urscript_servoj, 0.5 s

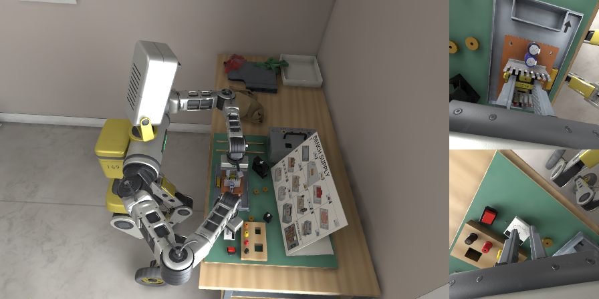R joints 108 57 -118 123 -89 74 15, 362 -223 889, 0 0 -100, -76 66 0, 19. L joints 83 20 -85 105 84 -94 -6, 384 21 904, 0 0 -100, -100 0 0, 30. Torso joints 377. Base. Camera 310 -742 1988, 2 64 -76, 100 3 5
servoj([1.8818, 1.0007, -2.0554, 2.1536, -1.5523, 1.2942, 0.2537]) # right
rq_move(212) # right
servoj([1.4407, 0.3494, -1.4869, 1.8248, 1.4638, -1.6388, -0.1086]) # left
rq_move(186) # left
set_torso([0.377])
set_base([0.000, 0.000, 0.0000])

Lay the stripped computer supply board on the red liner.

servoj([1.4259, 0.3502, -1.4979, 1.8268, 1.4462, -1.6264, -0.1071]) # left
rq_move(255) # left
set_base([0.000, 0.000, 0.0001])
